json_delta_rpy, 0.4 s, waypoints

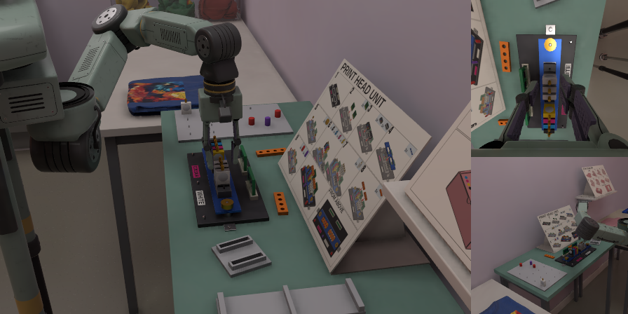R 531 -50 112, 1 -1 -100, -97 23 -1, 40. Base. Camera 182 -994 644, 33 82 -47, 93 -38 -1

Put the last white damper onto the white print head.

{"arm": {"position": {"x": 29.5, "y": 141.6, "z": 4.3}, "rotation": {"roll": 0.0, "pitch": 0.2, "yaw": 0.0}}, "base": {"forward": 0.1, "left": 0.0, "turn_left": 0.0}}
